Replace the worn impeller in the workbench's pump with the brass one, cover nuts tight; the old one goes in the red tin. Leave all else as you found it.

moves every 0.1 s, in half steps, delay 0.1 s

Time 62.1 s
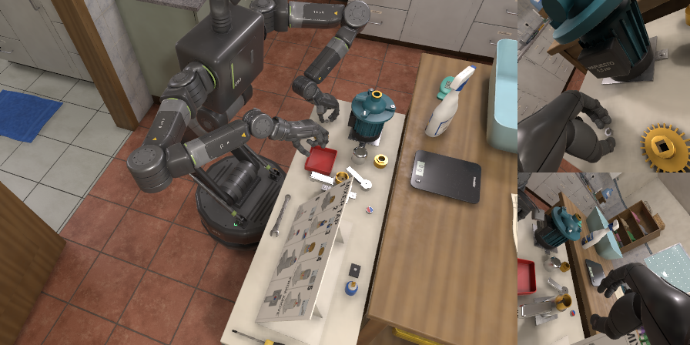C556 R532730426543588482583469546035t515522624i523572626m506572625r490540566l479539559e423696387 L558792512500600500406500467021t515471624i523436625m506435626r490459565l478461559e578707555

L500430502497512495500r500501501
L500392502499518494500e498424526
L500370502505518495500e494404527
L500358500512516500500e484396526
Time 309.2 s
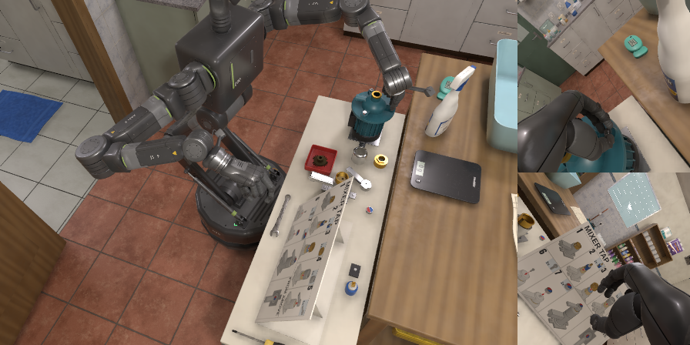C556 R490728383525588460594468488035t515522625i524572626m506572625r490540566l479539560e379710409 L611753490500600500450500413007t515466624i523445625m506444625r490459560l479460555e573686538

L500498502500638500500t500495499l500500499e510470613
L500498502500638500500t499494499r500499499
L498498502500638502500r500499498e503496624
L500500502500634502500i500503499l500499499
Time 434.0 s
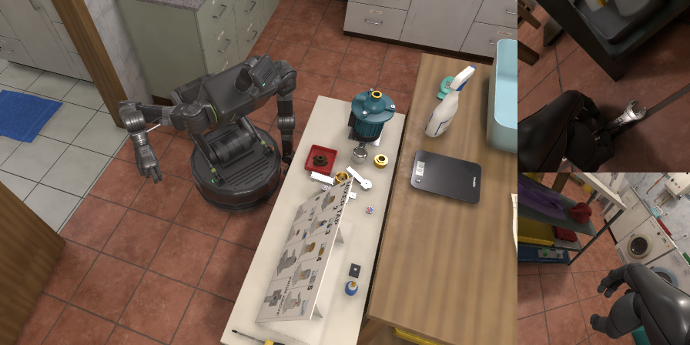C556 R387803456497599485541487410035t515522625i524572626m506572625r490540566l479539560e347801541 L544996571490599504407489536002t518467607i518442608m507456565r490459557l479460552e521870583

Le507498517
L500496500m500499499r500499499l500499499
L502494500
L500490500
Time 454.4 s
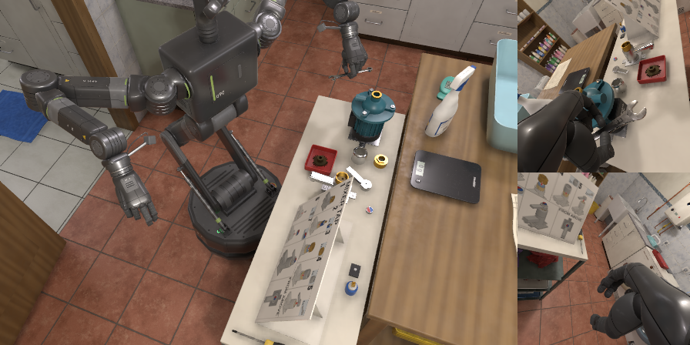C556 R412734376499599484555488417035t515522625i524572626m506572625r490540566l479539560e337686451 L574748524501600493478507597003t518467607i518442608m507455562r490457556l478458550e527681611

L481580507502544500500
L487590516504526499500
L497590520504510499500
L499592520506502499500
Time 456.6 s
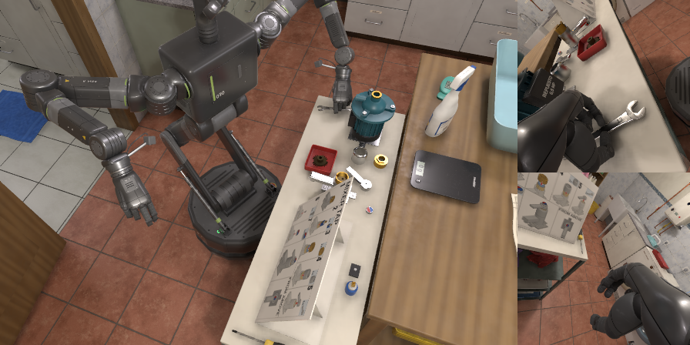C556 R411734376499599484555488417035t515522625i524572626m506572625r490540566l479539560e337686451 L569797529500600500510500599003t518466606i518442608m507455562r490457556l478458550e547698603

Lt500502500i500498500
Lt500503500i500497500
Lt500505500i499495500m500500501
Li499494500m500501505r500500503l500501501
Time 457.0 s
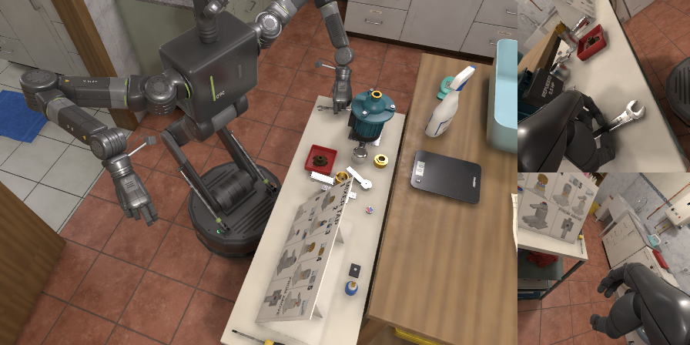C556 R412734376499599484555488417035t515522625i524572626m506572625r490540566l479539560e337686451 L569797528500600500510500599007t518469606i518439608m507455563r490457556l478458550e547698603

Lm500501506r500501504l501502505
Lm500500506r500504505l501503505
L502498500m500500506r500502505l501501505
L505488505496500501500m500501505r500500504l500500504
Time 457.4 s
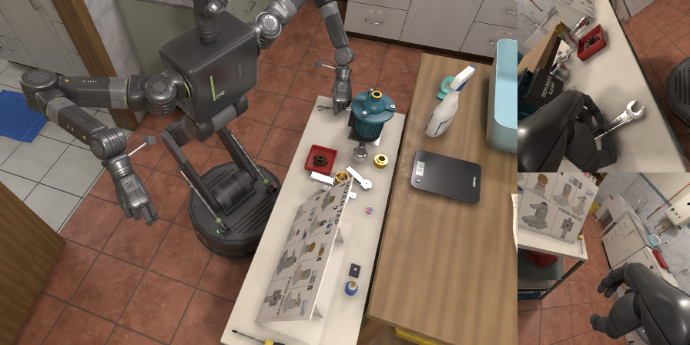C556 R412734376499599484555488417035t515522625i524572626m506572625r490540566l479539560e337686451 L569797528500600500510500599013t518472606i517434608m507455569r490460561l479461555e547698603

L509472509489500502500r500499503
L512460512486500502500r500500502l500500502
L512458512486500502500m500500501
L511470508490500500500r500501501
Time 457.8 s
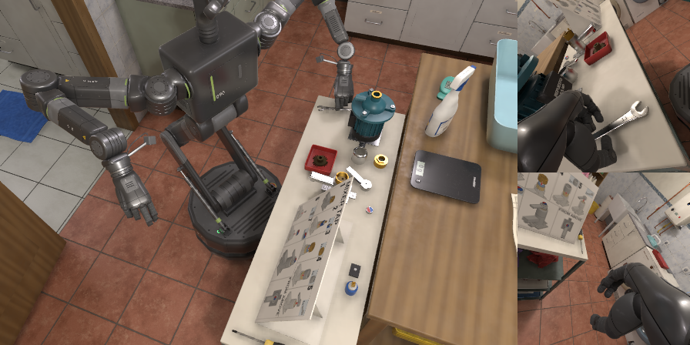C556 R412734376499599484555488417035t515522625i524572626m506572625r490540566l479539560e337686451 L570792530499600493510507599012t518472606i517434608m507457573r490459565l478461559e543697606

hold
L502496498r500500501
hold
hold
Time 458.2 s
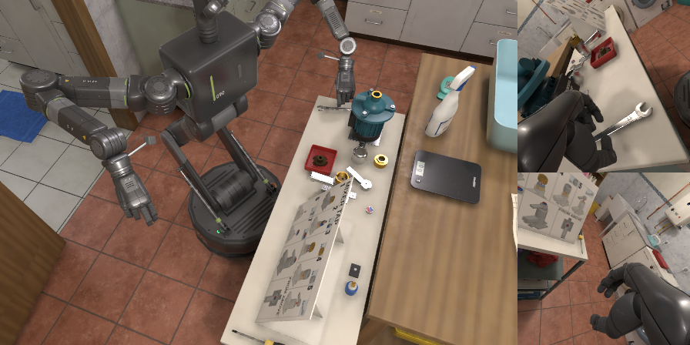C556 R412734376499599484555488417035t515522625i524572626m506572625r490540566l479539560e337686451 L571789531499599490510510599012t518472606i517434608m507457574r490460566l478461559e540697608

L493516491
L488530484500502500500
L489536482
L494530489
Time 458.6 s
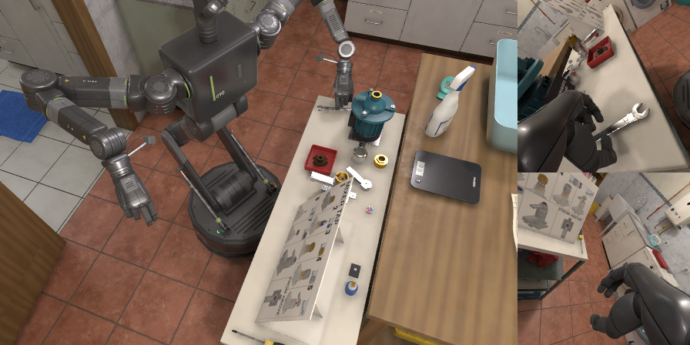C556 R411734376499599484555488417035t515522625i524572626m506572625r490540566l479539560e337686451 L570792529499599490511510599012t518472606i517434608m507457574r490460566l478461559e542698607

L497524495
L498520498
L500512498
L502506498t500500501
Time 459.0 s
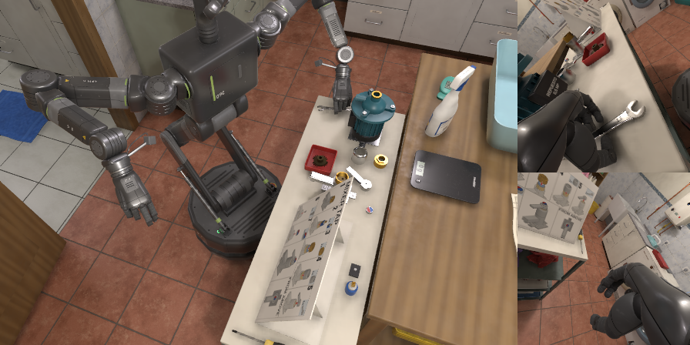C556 R411734376499599484555488417035t515522625i524572626m506572625r490540566l479539560e337686451 L569797528499599490511510599012t518472605i517434608m507457574r490460566l478461559e545700605

hold
hold
hold
L502502498t500499502i501503500
Lt500496502i501505500
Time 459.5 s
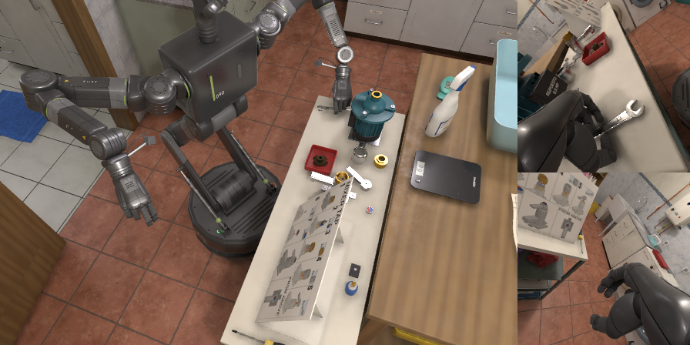C556 R411734376499599484555488417035t515522625i524572626m506572625r490540566l479539560e337686451 L569797529499599490511510599011t518472605i517434608m507457574r490460566l478461559e545700605

Li501505500
Lt500497501i500505500
Li500504500
Lt500499501
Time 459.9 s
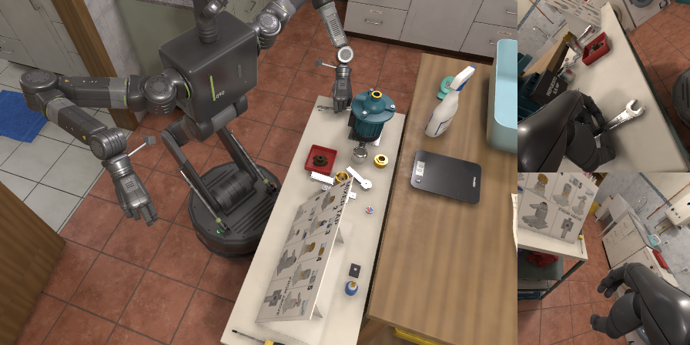C556 R411734376499599484555488417035t515522625i524572626m506572625r490540566l479539560e337686451 L569797529499599490511510599005t518468606i518439608m507457574r490460566l478461559e545700605

L501502496t500498501i500501500
Lt500498499i501504498
Lm500500499r500500498l501500499
Lt501498499i501505498m500500498
Lm500500497r500500498l500500498
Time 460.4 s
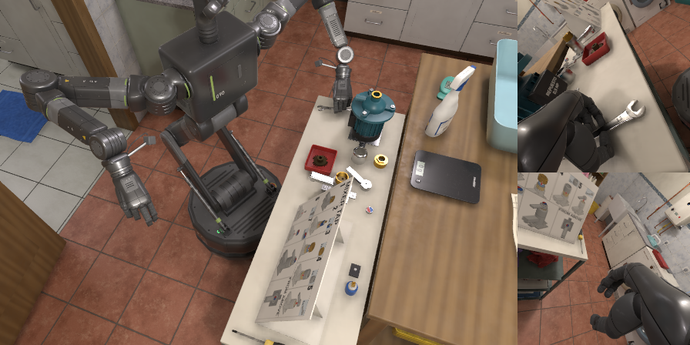C556 R412734376499599484555488417035t515522625i524572626m506572625r490540566l479539560e337686451 L569797528499599490511510599002t518466605i519442608m507457574r490460565l479461559e545700605

Lt500498500r500500498
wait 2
L500500498m500500499
L500498498r500499499l501500499
L500496498
L500492498
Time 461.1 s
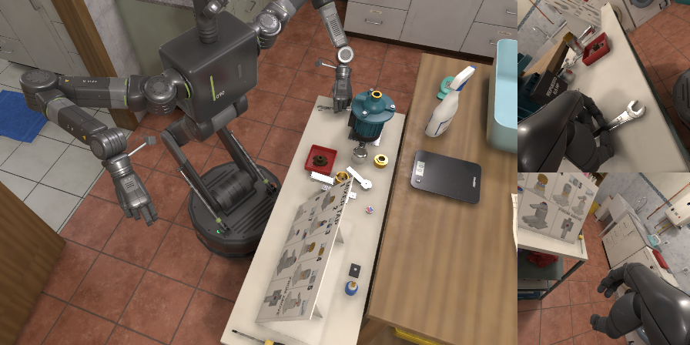C556 R412734376499599484555488417035t515522625i524572626m506572625r490540566l479539560e337686451 L569797528499599490511510599002t518466606i519442608m507456570r490459562l479461556e545700605

L502488498m500500499
L502484500r500500499
L500480500t500497498l500499499
L500478498m500500499
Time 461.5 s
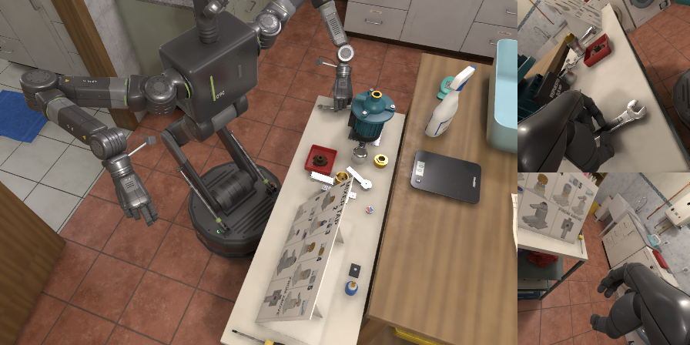C556 R412734376499599484555488417035t515522625i524572626m506572625r490540566l479539560e337686451 L569795529499599490511510599002t518466606i519443608m507456569r490459562l479460556e544700605

L500484498r500500499
L500492498m500500498l500500499
Lr499499499
Lr499499499
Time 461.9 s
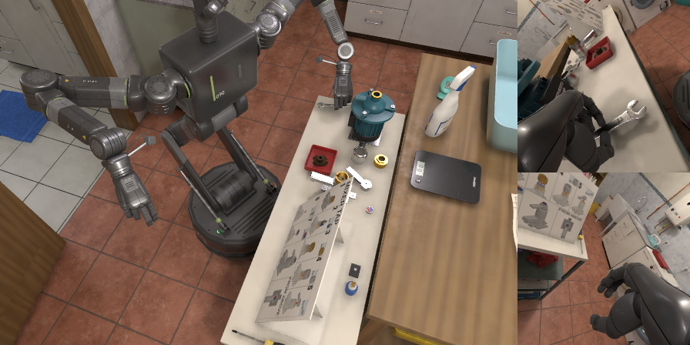C556 R411734376499599484555488417035t515522625i524572626m506572625r490540566l479539560e337686451 L569792528499599490511510599002t518466606i519443608m507456568r490459561l479460555e543698606

Ll500500499
L502504498r500500499
L502512498502500500500m500499499
L502520498r500500499
L500522498504500501500
L500518498
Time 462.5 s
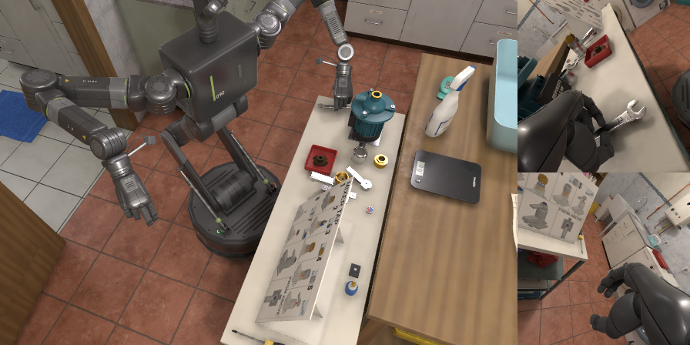C556 R411734376499599484555488417035t515522625i524572626m506572625r490540566l479539560e337686451 L569794529499600490511510599002t518466606i519443608m507456567r490459559l478460554e544699605

L500510498
Lt500499499i500502499
Lt500500501i500501500
Lt500502501i500499500
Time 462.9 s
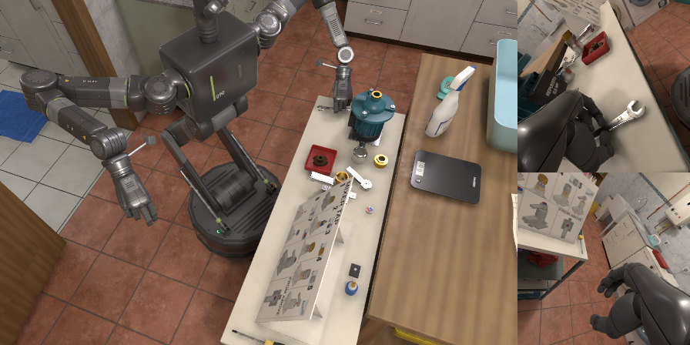C556 R411734376499599484555488417035t515522625i524572626m506572625r490540566l479539560e337686451 L569797528499600491511509599002t518466605i518442608m507455566r490458559l478460554e545700604

Lt500503501
Lt500503500i500498499
Lt500503501i500497500
Lt500507501i499493500m500501503r500500502l500500502
Lt500508501m500501505
Lm500500505
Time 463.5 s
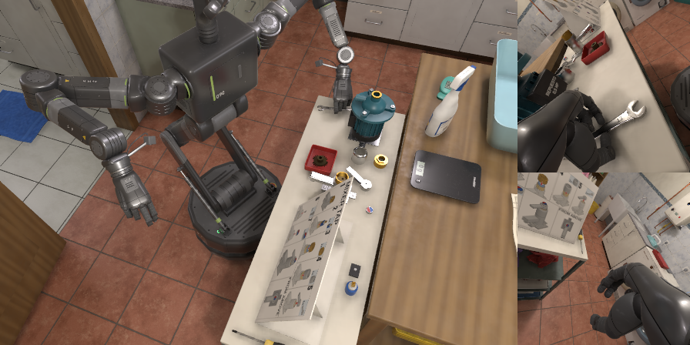C556 R412734376499599484555488417035t515522625i524572626m506572625r490540566l479539560e337686451 L569797528499600491511509599008t518470606i518438608m507456567r490459560l478460554e546700604

Lt500505501m499500504r500500502l500500502
L500502500496500501500m499500503
L500502500489500502500r500500502
L502502500486500502500t500501501m500500501r500500502l501500502
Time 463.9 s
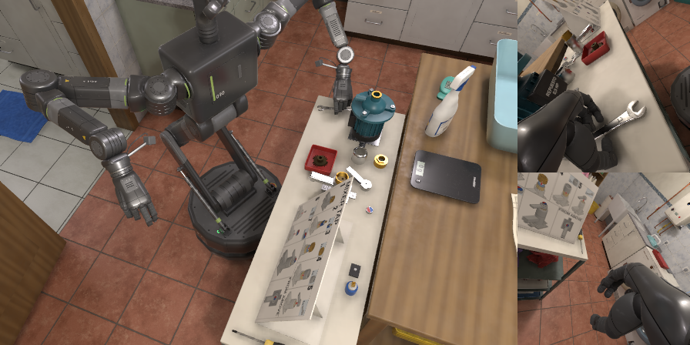C556 R411734376499599484555488417035t515522625i524572626m506572625r490540566l479539560e337686451 L569797528499600491511509599015t517475606i518434608m506456573r490459562l478460557e545700604

Lr500500502
hold
Lt500500502r500501501l500501501
Lr500501501
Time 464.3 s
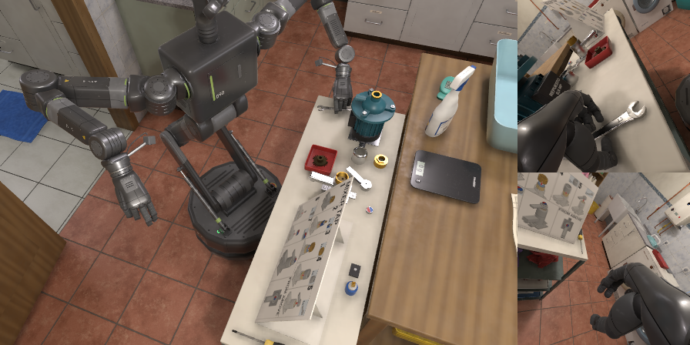C556 R411734376499599484555488417035t515522625i524572626m506572625r490540566l479539560e337686451 L569796528498599485511515598015t517475605i518434608m506457574r490459565l479460559e544701606

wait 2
L500504498l501500500
Lt500498501i500503499
L500502498t500492501i500505500
Lt500490501i500505500
L500502498t501496500i501505500
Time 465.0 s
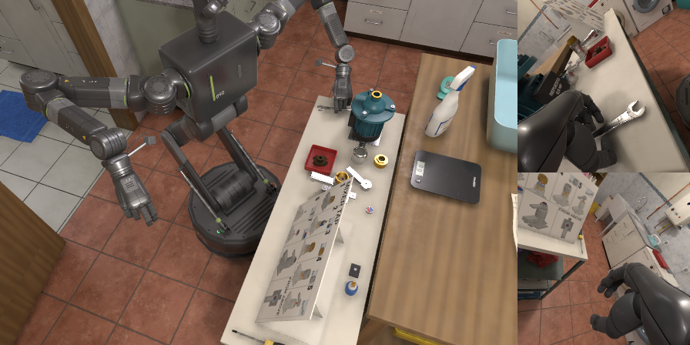C556 R411734376499599484555488417035t515522625i524572626m506572625r490540566l479539560e337686451 L569796529499599485511515598011t517472606i518436608m506457574r490460566l479461559e544701606

Li501505500
Lt500501500
Lt500499501
Lt500501500
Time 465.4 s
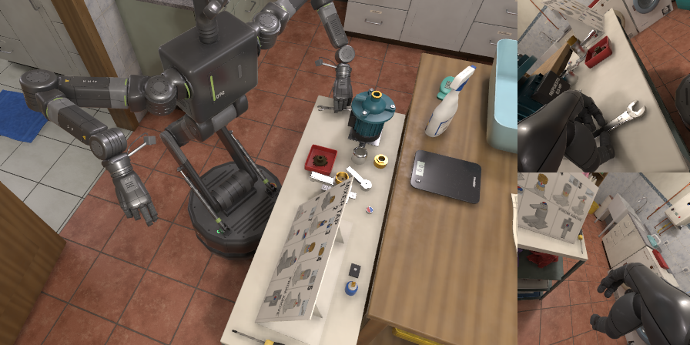C556 R412734376499599484555488417035t515522625i524572626m506572625r490540566l479539560e337686451 L569797528498599485511515598003t517467606i519442608m506457574r490460566l479461559e544701606

Lt501498499i501504498m500500499r500500499l500500499
Lm500500498
Lt500497499i500505498r500500498l500500498
Lt500497499m500500498r500500498
hold
Lm500500498r500500499l500500499
L502500498t501496499i501506497m500500498r500499498l500499498
L502498498t501496498m500500497
L502496498t501495498i502507496m500500497r500499497l501499498
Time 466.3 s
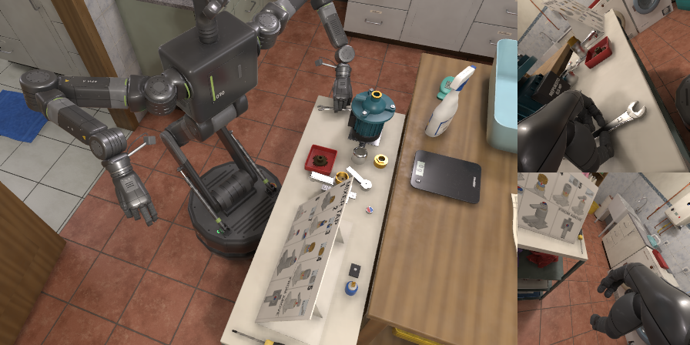C556 R411734376499599484555488417035t515522625i524572626m506572625r490540566l479539560e337686451 L569797528498599485511516598002t517466606i518442608m506456570r490459562l478460556e544702606

L502494498i502508496m500500497l501499498
L500490498t500493497i501509496m500500497r500499497l500499498
L500486498t500494497i501508496l500500498
L500480498t500495497i501506496m500499498r500499497l500499498
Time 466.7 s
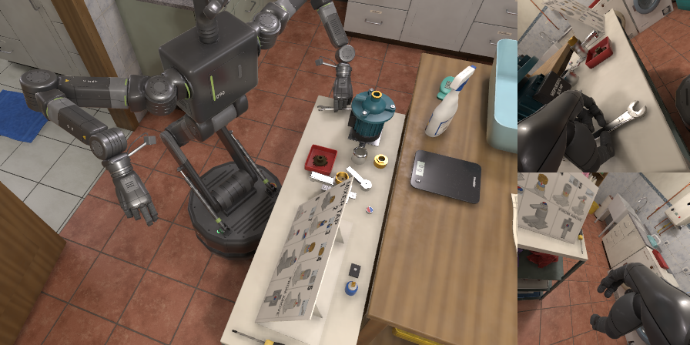C556 R412734376499599484555488417035t515522625i524572626m506572625r490540566l479539560e337686451 L569796528498599485511515598002t518466606i519443609m506456566r490458559l479459554e543701606

L500478498t500496498i501505497m500499498
L500480498t499497499i500504497m500499499r500500499
Lt499498499m500500501r500500501l500501501
L500494498i501503498m500501503r500501503l501502502
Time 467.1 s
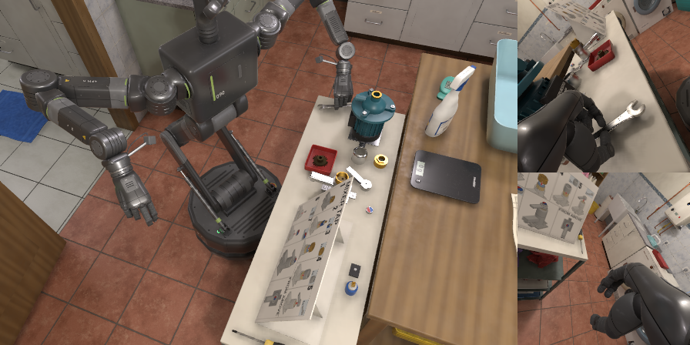C556 R412734376499599484555488417035t515522625i524572626m506572625r490540566l479539560e337686451 L569792528498599485511516598002t518466606i518443609m506455564r490457557l478458552e542700607

Lt500499499m500501504r500501503l501502503
Lm500500504r500501503
Lt499499499m500500503r500501503l500500502
Lt499496498i501506496r500500501
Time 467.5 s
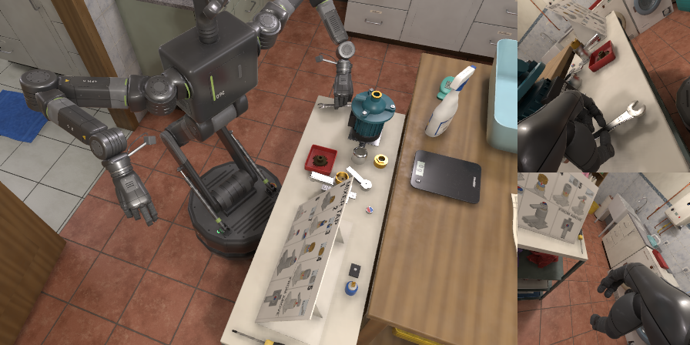C556 R412734376499599484555488417035t515522625i524572626m506572625r490540566l479539560e337686451 L569792528498599485511516598002t518466606i519443609m506456568r490459560l479460555e542699607

Lt499494497i501508495m500500498r499499498l500499499
Lt500493497m500500497r500500497l500499498
Lm500500497r500500497
Lm500500497r500499497l500499498
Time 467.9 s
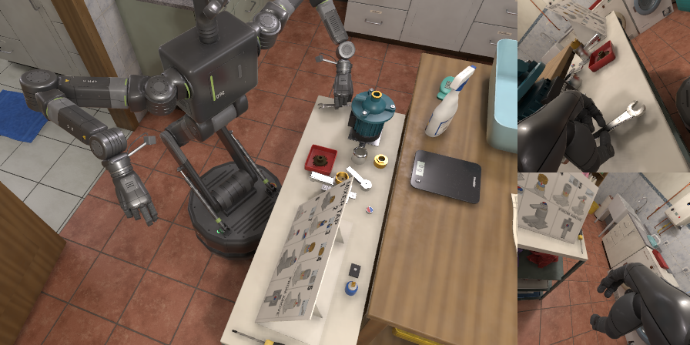C556 R412734376499599484555488417035t515522625i524572626m506572625r490540566l479539560e337686451 L569792528498599485511516598002t518466606i518443609m506456567r490459560l478459554e542699607

Ll500499498
hold
Li502509495m500499498r500499499l500500499
hold
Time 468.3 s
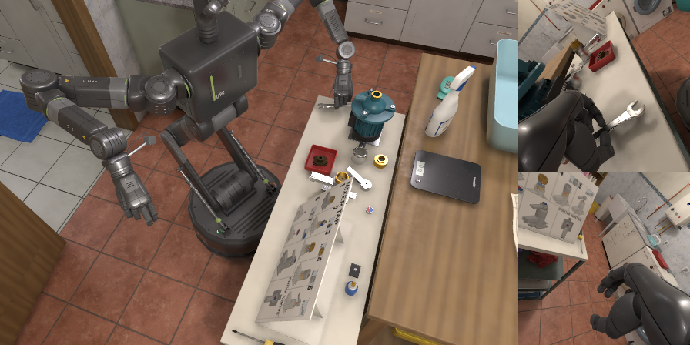C556 R412734376499599484555488417035t515522625i524572626m506572625r490540566l479539560e337686451 L569792528498599485511516598002t518466606i518443609m506456564r490458557l478458552e542699607

hold
L502504498
L502510498
L500514498
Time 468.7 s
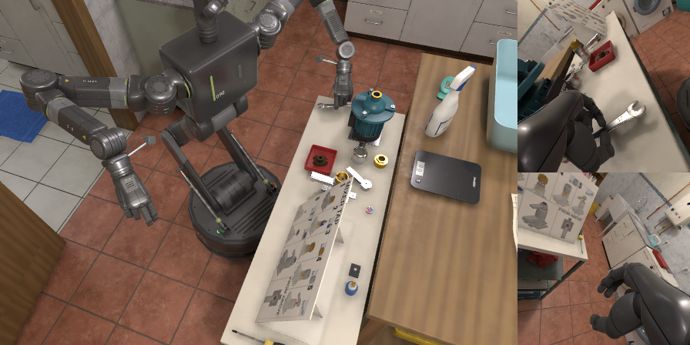C556 R412734376499599484555488417035t515522625i524572626m506572625r490540566l479539560e337686451 L569792528498599485511516598002t518466606i519443609m506455563r490457556l478458551e542700607

L500514498t500495498i501506496
Lt500498499i500502499
Lt500501500i500499500
Lt500501500i501500500
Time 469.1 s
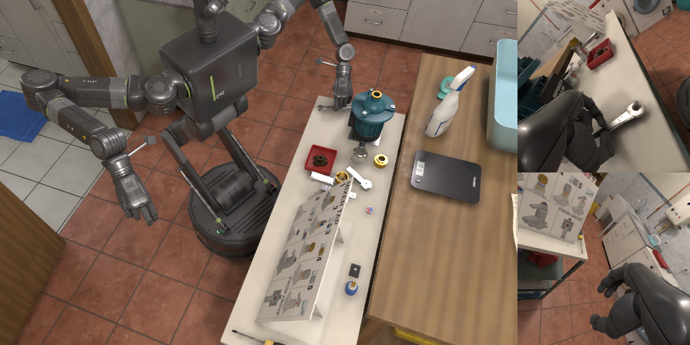C556 R412734376499599484555488417035t515522625i524572626m506572625r490540566l479539560e337686451 L569795528498599485511516598002t518466606i519443609m506455563r490457556l478458551e543701606

Lt500499500i500501500
Li500499500m500501504r500502502l500501501
Lt499497500i499499499m500502507r500501504l501502505
Lm500502507r500501503l501501503
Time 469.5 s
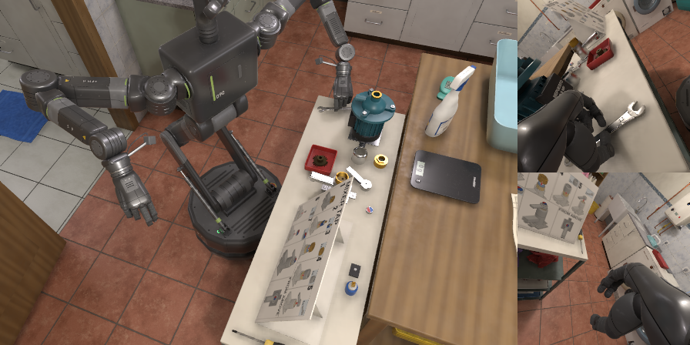C556 R412734376499599484555488417035t515522625i524572626m506572625r490540566l479539560e337686451 L569795528498599485511516598001t518466606i519442609m506456565r490458557l478459552e543701606

Lt500499500m500500506r500501506
Lm500499504r500501505l501502503
L500498500t500506500i499494499m500499503r500501505
L500494500t500508500i499492499
